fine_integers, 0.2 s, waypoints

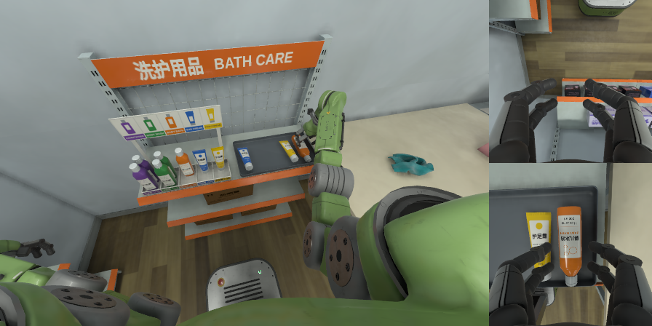R 600 -433 78, 21 0 -98, -1 -100 0, 55, tips 18 -36 146, 18 36 146, -18 36 146, -18 -36 146. L 285 596 76, 0 0 -100, -100 0 0, 42, tips 19 29 146, 18 -29 147, -18 -29 146, -18 29 147. Base. Camera 105 -15 665, 58 -13 -80, -21 -98 0
60038,-43262,7803,31233,-154,3269,5519,1837,-3559,14645,1842,3560,14632,-1842,3568,14649,-1842,-3583,14648,28543,59562,7607,-22158,22262,-61,4248,1889,2903,14640,1842,-2945,14674,-1842,-2894,14648,-1842,2923,14664,0,0,0

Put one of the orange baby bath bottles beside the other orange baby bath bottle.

59928,-43286,5342,31241,-17,3254,5583,1837,-3565,14647,1842,3628,14635,-1842,3636,14652,-1842,-3681,14651,28543,59562,7605,-22163,22267,-69,4247,1889,2879,14638,1842,-3008,14667,-1842,-2871,14643,-1842,2914,14655,4,-19,1
